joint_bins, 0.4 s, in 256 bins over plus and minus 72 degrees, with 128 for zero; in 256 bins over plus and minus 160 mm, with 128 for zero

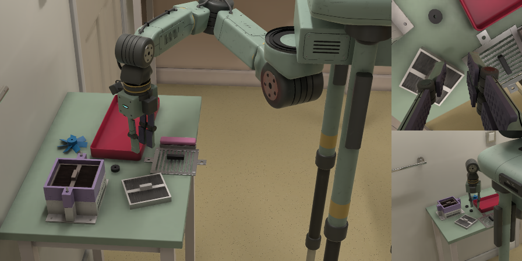R joints 62 94 -79 131 101 -96 -76, 577 23 828, 0 0 -100, -56 -83 0, 27. Torso joints 582. Base. Camera 328 1284 1690, 8 -84 -54, -100 -9 0

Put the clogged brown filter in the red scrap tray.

99 137 124 96 131 130 181 58 127 128 128 128
